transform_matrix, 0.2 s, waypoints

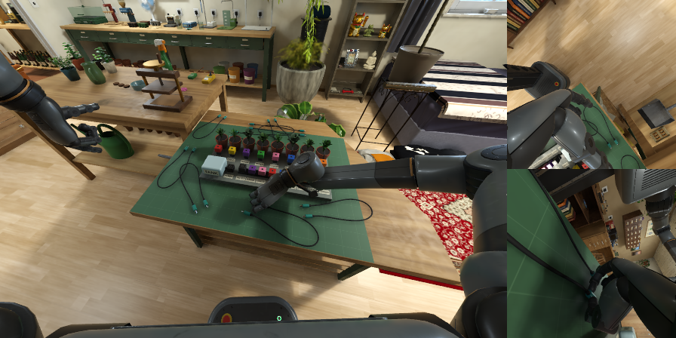R 448 -20 4, 28 49 -82, -71 68 17, 0, tips 16 35 106, 25 57 109, 6 44 68, -13 40 60. L 534 418 258, 80 -21 -57, 57 -7 82, 71, tips 17 13 122, 29 -105 123, 6 -43 75, -13 -40 67. Base. Head -1 47. Camera 129 -2 526, 68 -2 -74, -3 -100 0
right matrix: -0.648 -0.709 0.279 0.448 -0.536 0.684 0.495 -0.020 -0.541 0.171 -0.823 0.004; gripper: 0.000; thumb: 0.016 0.035 0.106; index: 0.025 0.057 0.109; middle: 0.006 0.044 0.068; ring: -0.013 0.040 0.060
left matrix: 0.208 0.567 0.797 0.534 0.976 -0.067 -0.207 0.418 -0.064 0.821 -0.568 0.258; gripper: 0.071; thumb: 0.017 0.013 0.122; index: 0.029 -0.105 0.123; middle: 0.006 -0.043 0.075; ring: -0.013 -0.040 0.067
base: 0.000 0.000 0.000
head: -0.026 0.828

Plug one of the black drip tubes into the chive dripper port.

right matrix: -0.647 -0.709 0.280 0.448 -0.536 0.684 0.495 -0.020 -0.542 0.170 -0.823 0.023; thumb: 0.020 0.050 0.100; index: 0.024 0.041 0.099; middle: 0.006 0.044 0.065; ring: -0.013 0.041 0.057
left matrix: 0.206 0.567 0.797 0.534 0.976 -0.064 -0.206 0.418 -0.066 0.821 -0.567 0.258
